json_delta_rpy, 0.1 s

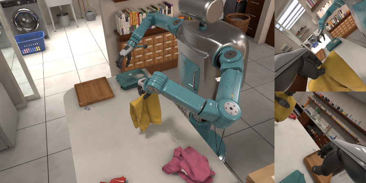R 461 -274 182, 27 12 -96, 88 37 29, 39, tips 15 20 124, 21 74 125, 4 74 125. L 483 155 252, 3 -21 -98, -13 97 -21, 2, tips 14 -40 123, 18 -58 126, 4 -56 124. Base. Camera 758 908 899, -24 -76 -61, -93 35 -7

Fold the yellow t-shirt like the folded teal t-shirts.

{"left": {"position": {"x": 2.8, "y": -1.7, "z": 2.8}, "rotation": {"roll": -0.8, "pitch": -0.2, "yaw": 2.3}, "grip": 0.00}}
